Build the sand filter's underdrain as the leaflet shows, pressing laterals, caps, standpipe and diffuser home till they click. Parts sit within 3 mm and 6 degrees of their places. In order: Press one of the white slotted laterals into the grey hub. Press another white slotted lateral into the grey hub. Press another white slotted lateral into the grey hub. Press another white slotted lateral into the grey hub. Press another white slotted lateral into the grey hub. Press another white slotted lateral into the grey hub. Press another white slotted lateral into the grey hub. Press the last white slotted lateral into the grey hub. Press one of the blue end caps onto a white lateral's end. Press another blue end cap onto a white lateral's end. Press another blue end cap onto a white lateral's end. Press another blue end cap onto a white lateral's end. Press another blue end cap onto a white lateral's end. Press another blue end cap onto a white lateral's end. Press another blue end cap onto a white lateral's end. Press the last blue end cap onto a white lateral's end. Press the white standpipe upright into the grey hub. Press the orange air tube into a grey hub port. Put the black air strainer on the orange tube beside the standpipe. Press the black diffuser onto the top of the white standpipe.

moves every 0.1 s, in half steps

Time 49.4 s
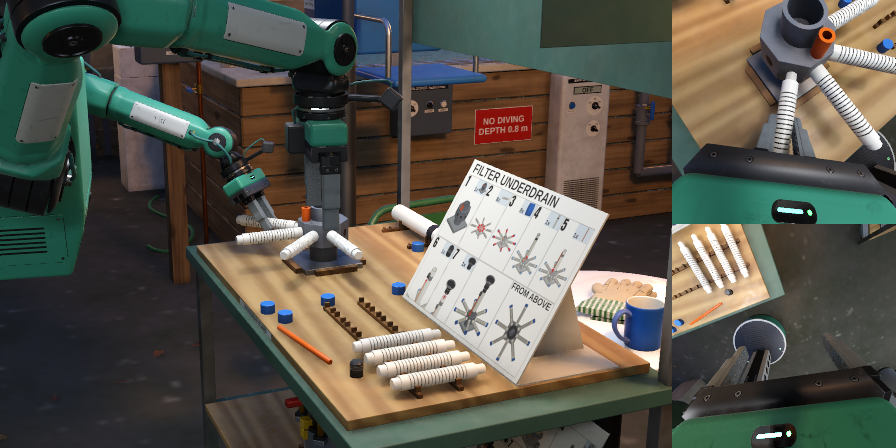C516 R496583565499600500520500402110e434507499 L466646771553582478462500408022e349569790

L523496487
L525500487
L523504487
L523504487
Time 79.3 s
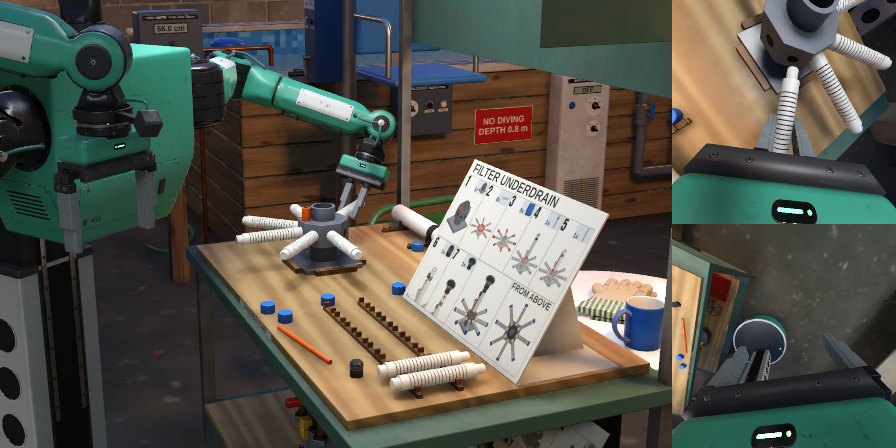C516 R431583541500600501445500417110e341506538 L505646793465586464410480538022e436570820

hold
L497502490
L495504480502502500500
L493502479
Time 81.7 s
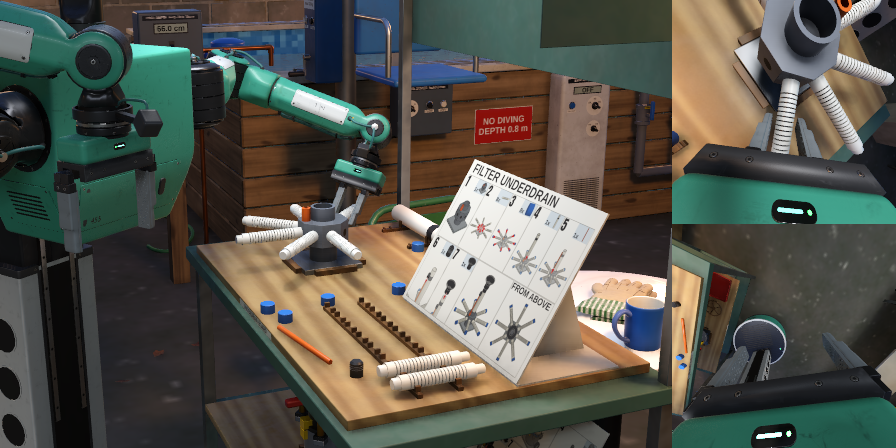C516 R431583541500600501445500417110e341506538 L503647784465587465410479538035e435569820

hold
hold
L498496500
L501490504
L505480507
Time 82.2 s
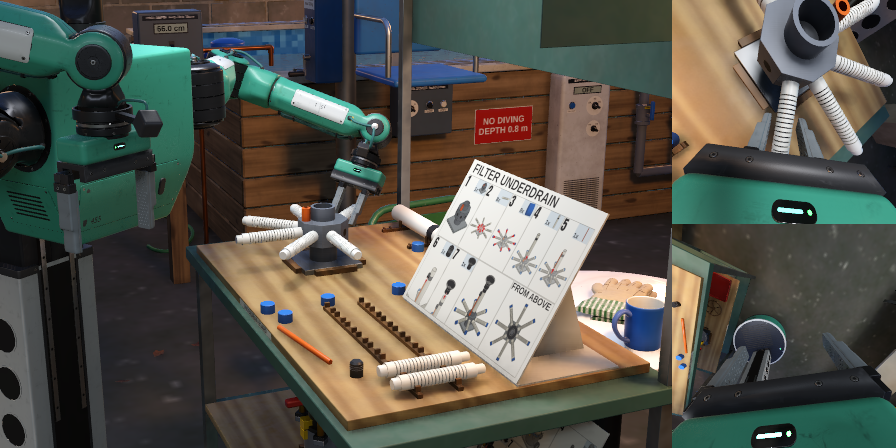C516 R431583541500600501445500417110e341506538 L503646784465587465410479538037e435569820

L513466508500498500500e500502500
L520454501
L521456479502494498500
L524464450504488497500
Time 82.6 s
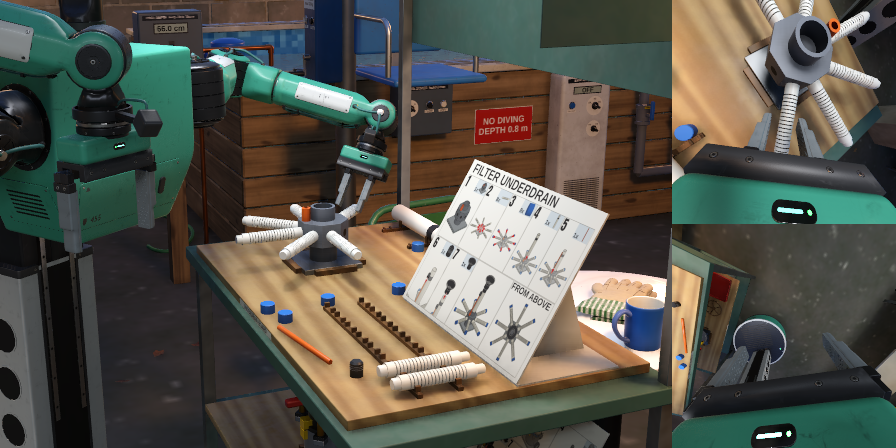C516 R431583541500600501445500417110e341506538 L507638784466587464409480536037e436569820

L528466422505482495500e520502499
L531466401507480495500e532506498
L532466391509476495500
L533466385509474495500
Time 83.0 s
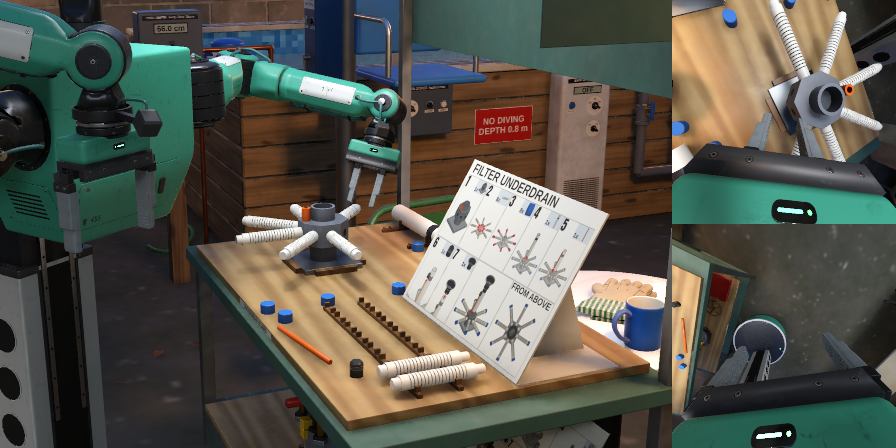C516 R431583541500600501445500417110e341506538 L514631764475590465404481521037e443569820

L528470379508472497500
L525476375508468499500e571502488
L519482376508464501500
L515486375506462503500
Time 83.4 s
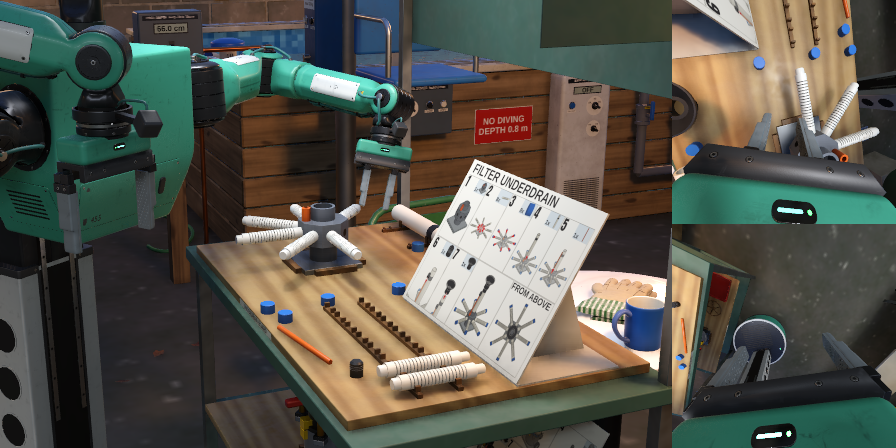C516 R431583541500600501445500417110e341506538 L519626737483593466402481496037e459568817

L511492373507460505500
L509496372505458507500
L507500372505456507500
L505502372503454508500
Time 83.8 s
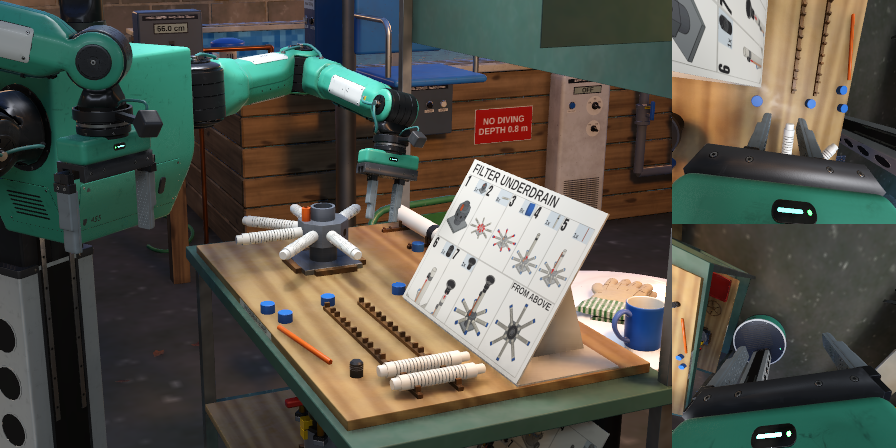C516 R431583541500600501445500417110e341506538 L522625710489593466409477466037e481566808

L503504372501454508500
L503506372501452508500
L505508374501450506500
L507512374501448504500e600498402
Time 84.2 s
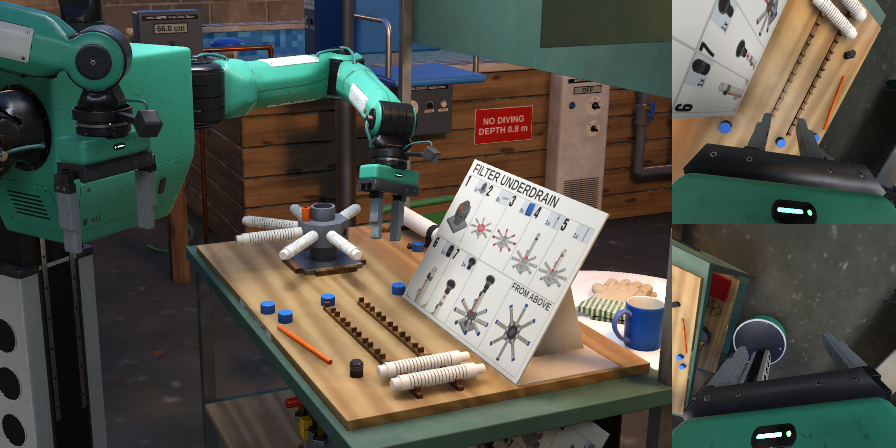C516 R431583541500600501445500417110e341506538 L522627685494593465425472440037e503566791

L509518374500448498500e596496388
L511524375501444492500
L514530379505442489500
L516534383508440485500
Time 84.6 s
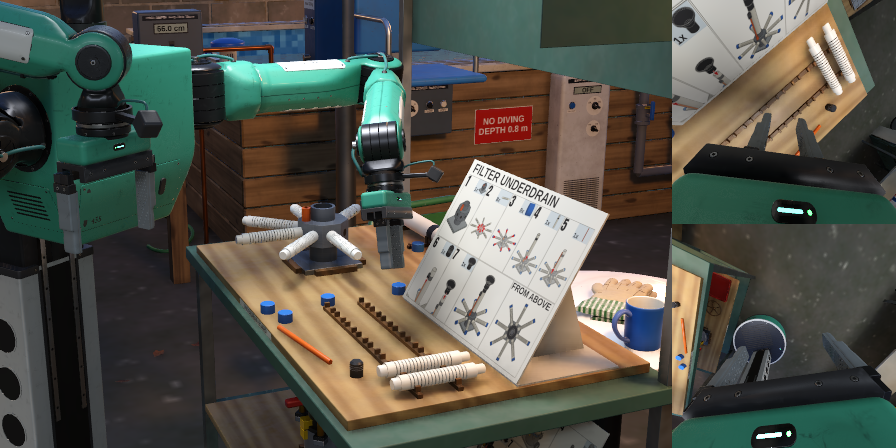C516 R431583541500600501445500417110e341506538 L525632655512594467459475413037e523566765

L517540387511436480500
L517544391515434478500e548518304
L518546399519434477500
L518544409523436477500
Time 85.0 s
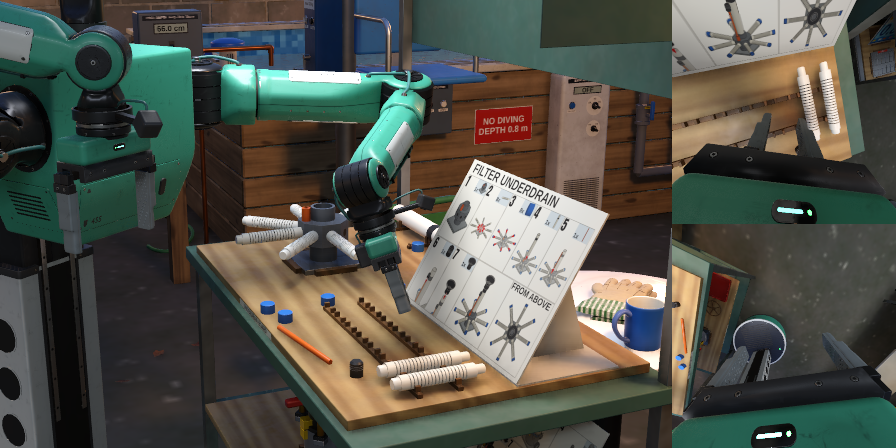C516 R431583541500600501445500417110e341506538 L529641631535593489502488401037e533570725

L512538426522446483500
L507528445516456488500
L506518467511470490500
L504512481507482495500
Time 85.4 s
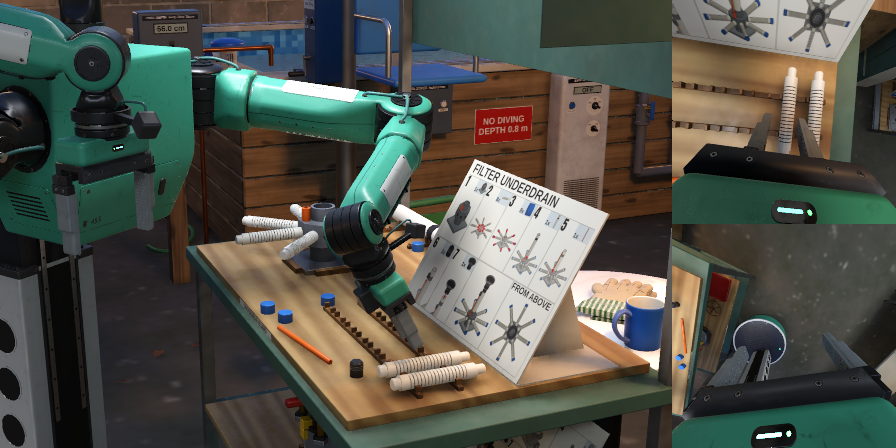C516 R431583540500600501445500417110e341506538 L530648618543589514534499406037e530576697

L503504494
L500500500
hold
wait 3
L501500504
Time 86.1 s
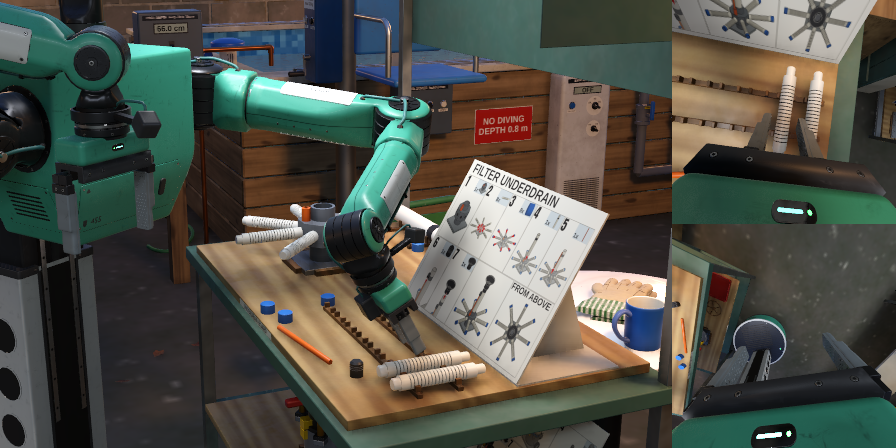C516 R431583540500600501445500417110e341506538 L531649616543588517537500407037e529577694

L501500506
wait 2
L498498502
hold
L500504502500498500500
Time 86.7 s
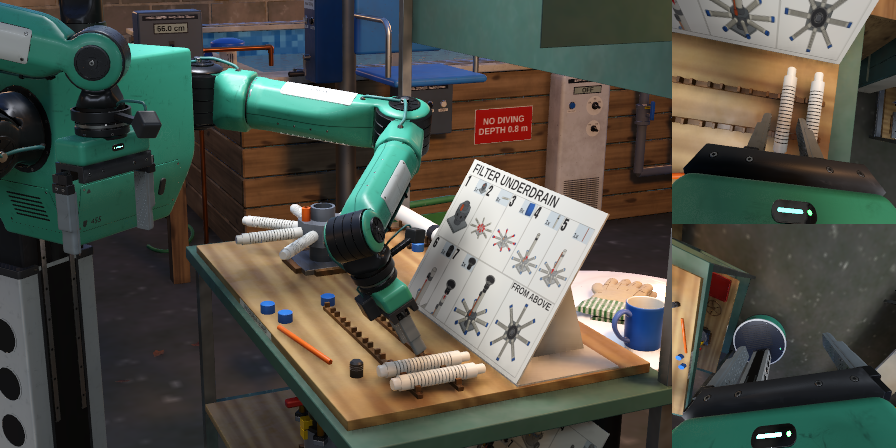C516 R431583541500600501445500417110e341506538 L531649617543588517537500407037e529577695

L505512503
L511524507
L515532508
L517536508
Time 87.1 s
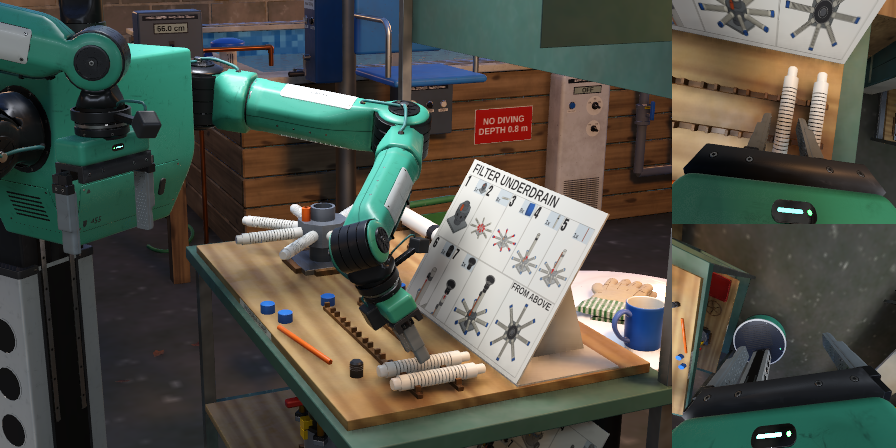C516 R431583541500600501445500417110e341506538 L533654617543588518538500407037e529579695

L517534508
L513526508
L507516507
hold
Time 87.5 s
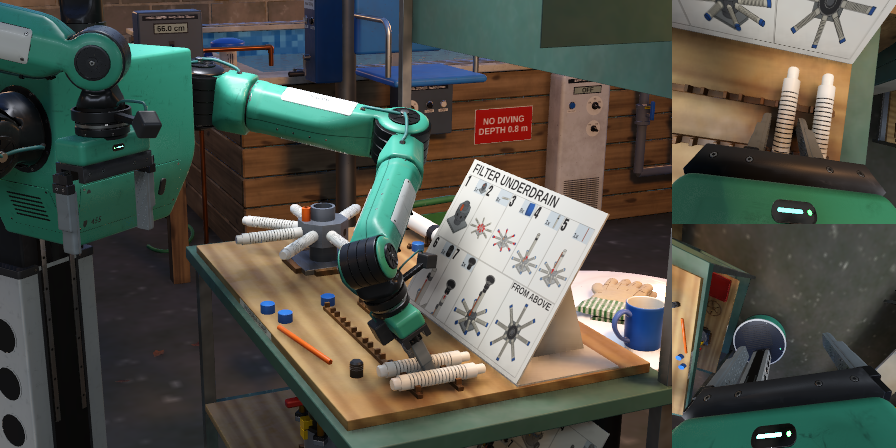C516 R431583541500600501445500417110e341506538 L536660618543589518538500407037e528582696

L501500504
L500498502500500500463
hold
hold
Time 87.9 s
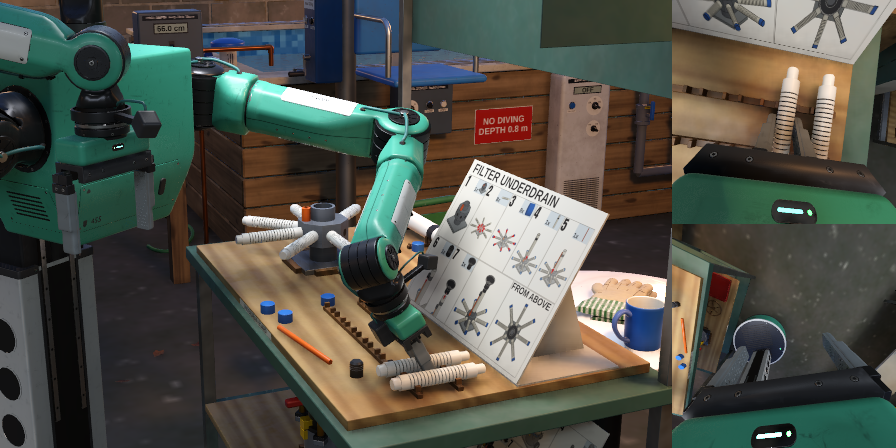C516 R431583541500600501445500417110e341506538 L536661618543588518537500407023e528583696

hold
hold
hold
L498488502e501488496
L498476502
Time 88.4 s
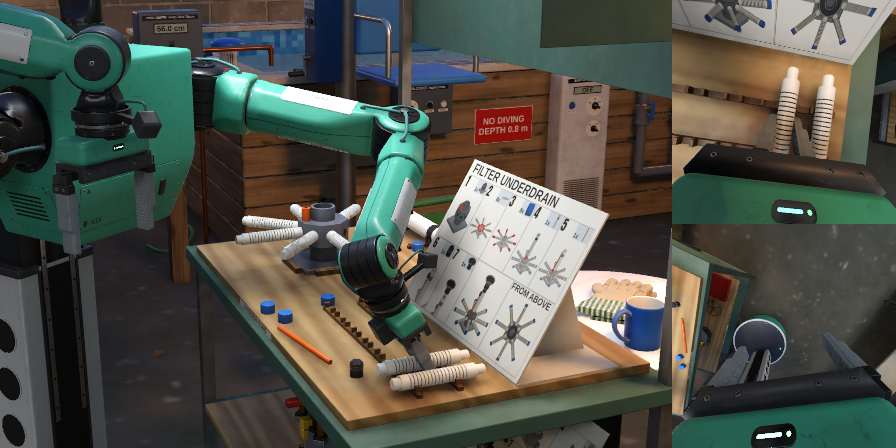C516 R431583541500600501445500417110e341507538 L536660618543588518538500407022e529582695

L499454504498502500500
L497438508498506500500
L495432521496520503500
L491432536493536509500
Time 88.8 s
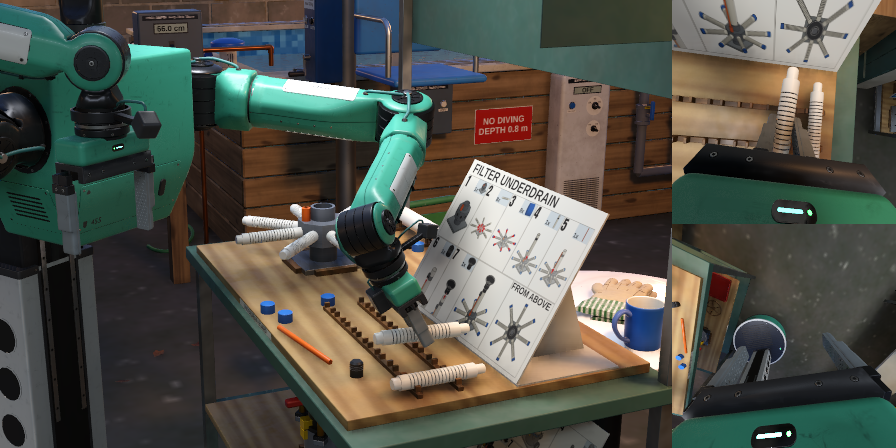C516 R431583540500600501445501417110e341507538 L535647621544589511527498404023e531575701

L485426553490554514500
L479420565490566517500
Re506498497 L476418576491574519500e498452650
L475418582493576519500
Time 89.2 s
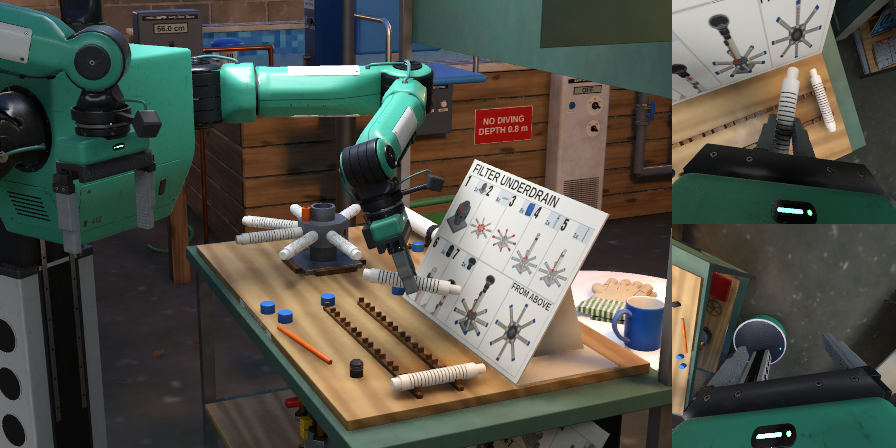C516 R431583541500600501445500417110e340507538 L531629635531594485478492403023e533565729

L476428594496576519500
L482440605500576514500
L490456616499574510500
L497472624501568506500
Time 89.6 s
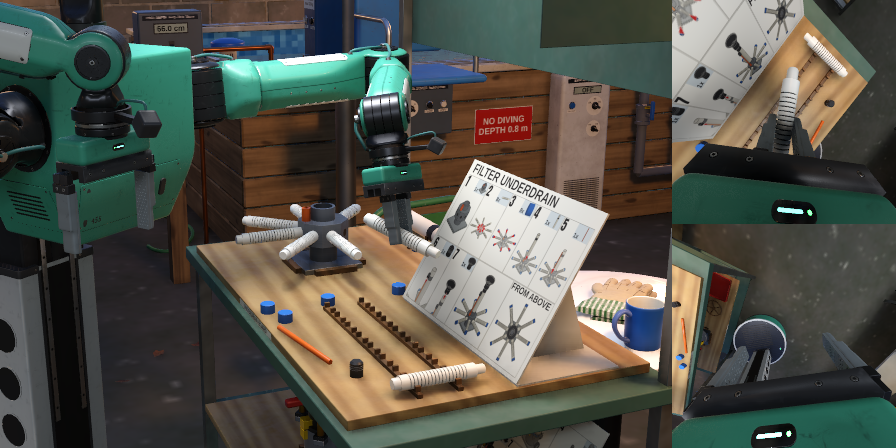C516 R431583541500600501445500417110e341507538 L528618658512595472431488429022e524561762

L503486629500562500500
L505498628499558496500
L509508628497554494500
L511514626495552495500
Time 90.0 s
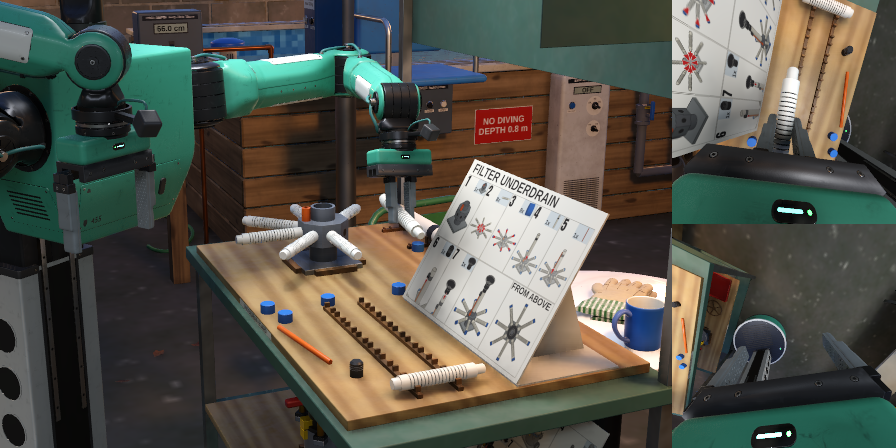C516 R431583541500600501445500417110e341507538 L530618686503595468407491464022e505564790

L511516628495550495500
L513516627493550493500
L511516626493550493500e407508559
Re504502499 L511516626493550493500e418512548
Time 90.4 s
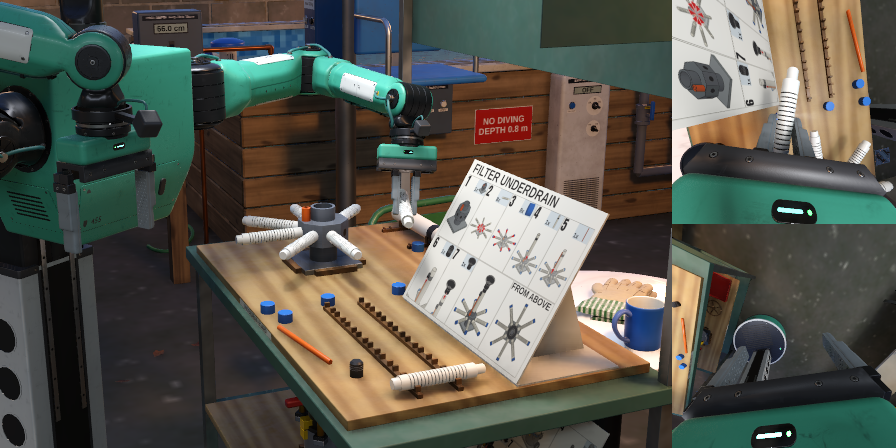C516 R431583541500600501445500417110e341507538 L533622710496593464400494496022e483566807

L509516624491552495500e428512536
L505520624491554495500e435510529
L499528625491556493500
L494534622489560491500
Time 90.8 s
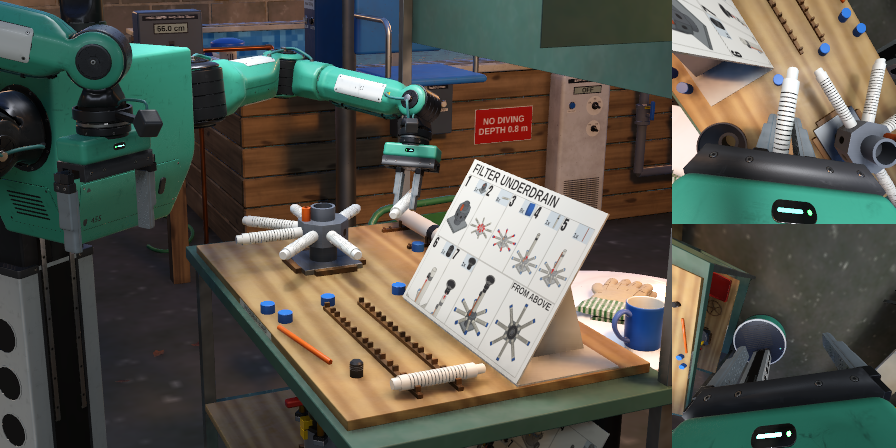C516 R431583541500600501445500417110e341507538 L534628740484591461408501540022e468568814

L488540617489564491500
L481546612489566491500
L475550600487564492500e482508504
L471552587485560492500
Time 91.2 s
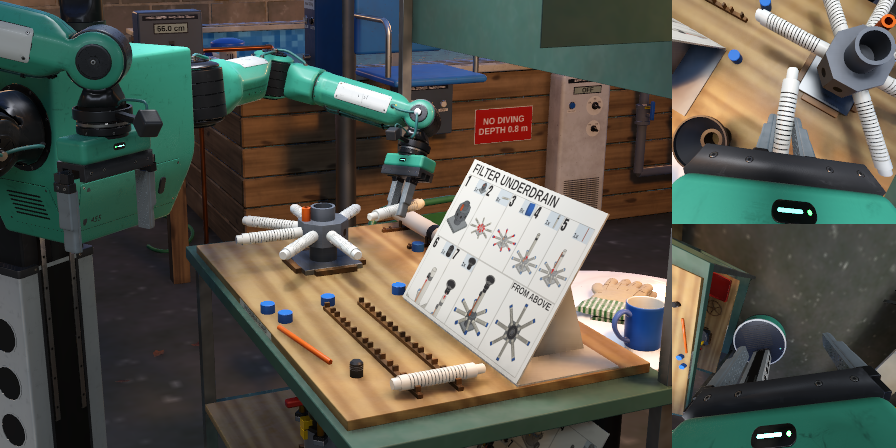C516 R431583541500600501445500417110e341506538 L530638763471588462437512576022e461569816

L471546567487552492500
L474536548489540495500
L482522531494528497500
L488514518496518499500
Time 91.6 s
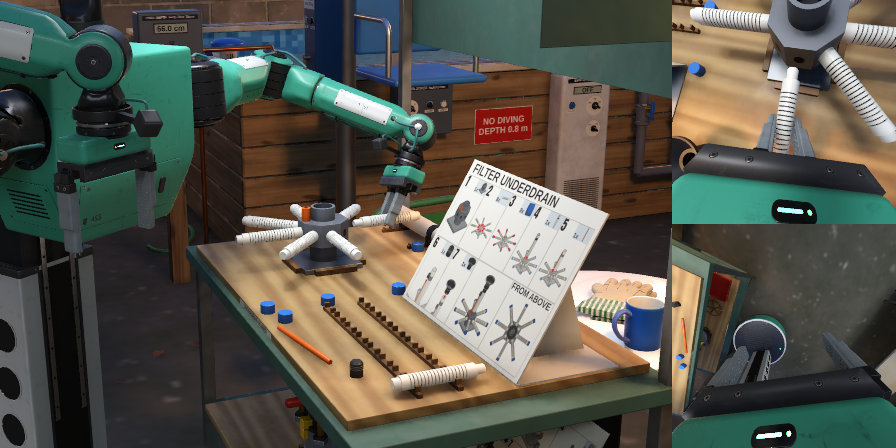C516 R431583541500600501445500417110e341506538 L526646773464586464460520589022e460569816

L493506509498510498500
L495502505
L494500501500502500500
L492498499
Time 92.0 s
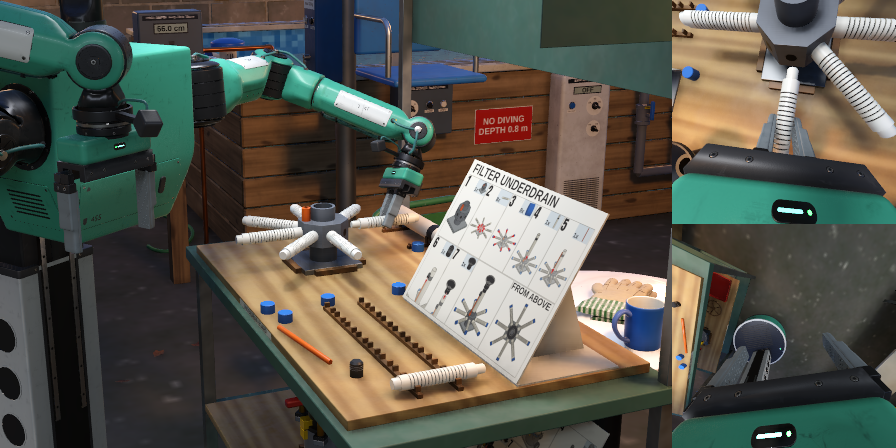C516 R431583541500600501445500417110e341506538 L525647774463586465463521590022e460569816

hold
L496498499
hold
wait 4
L495496497
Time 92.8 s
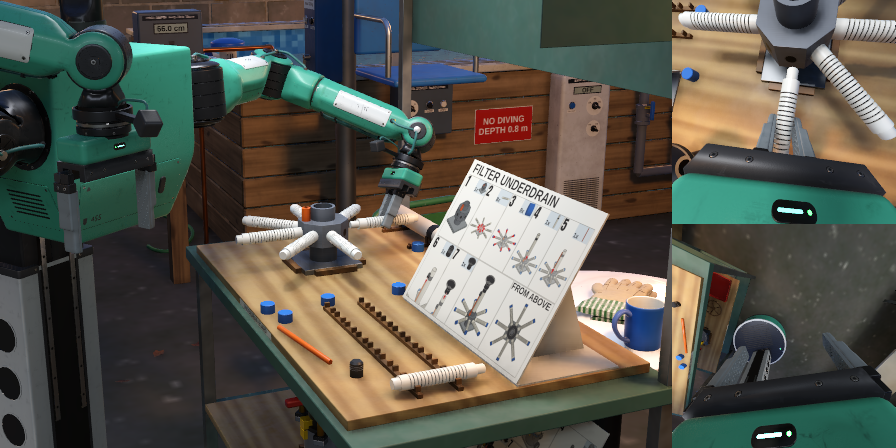C516 R431583541500600501445500417110e341506538 L525647774463586465463521590022e460569816

hold
hold
hold
Re498510502 L493498493500500498500e494514501
L490498485
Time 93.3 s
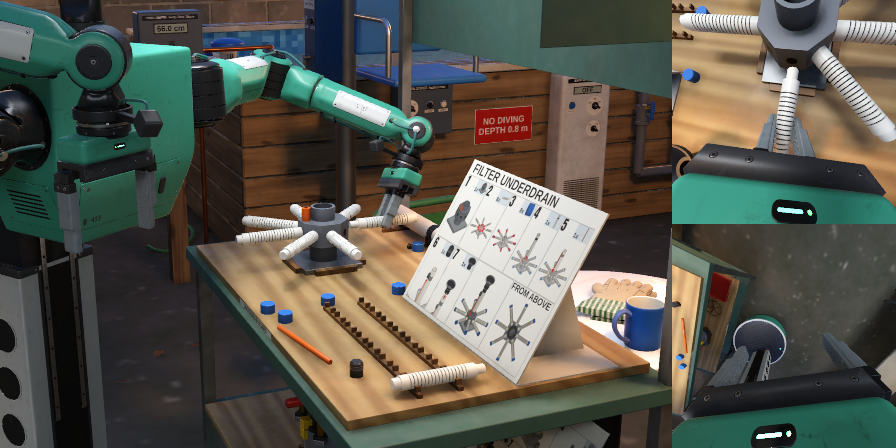C516 R431583541500600501445500417110e341507538 L524647773464586465463521590022e459570817

L486498486
L485498490
L483498492
L483498494
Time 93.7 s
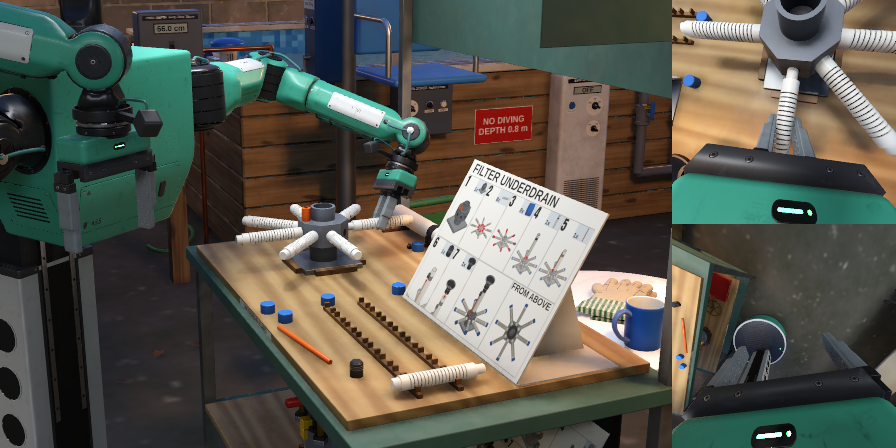C516 R431583541500600501445500417110e341507538 L522647770464586465463521590022e457570817

L479498491
L472496488
L472498486
L474502485
